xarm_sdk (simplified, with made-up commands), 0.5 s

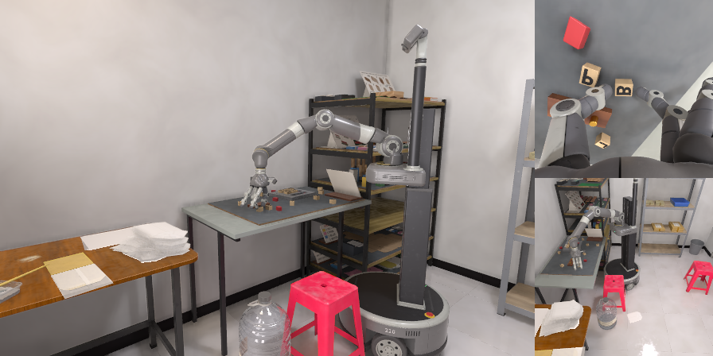R 713 296 48, 1 6 -100, 19 98 6, 40, tips 0 -32 176, 30 124 157, 0 31 178, -30 124 157. Base. Camera 27 1887 491, 37 -91 -17, -93 -37 -1
arm.set_servo_cartesian([712.9, 295.9, 47.9, 176.5, -0.2, 169.3])
arm.set_gripper_position(223)
arm.move_thumb(0.0, -32.3, 175.6)
arm.move_index(30.3, 124.5, 157.2)
arm.move_middle(0.0, 31.0, 177.7)
arm.move_ring(-30.3, 124.3, 157.0)
base.move(0.0, 0.0, 0.0)

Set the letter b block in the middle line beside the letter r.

arm.set_servo_cartesian([712.8, 296.0, 42.3, 176.5, -0.1, 169.3])
arm.set_gripper_position(202)
arm.move_thumb(0.0, -28.9, 175.6)
arm.move_index(30.3, 123.7, 158.3)
arm.move_middle(0.0, 28.0, 177.7)
arm.move_ring(-30.3, 123.7, 157.7)
base.move(-0.1, 0.0, 0.0)
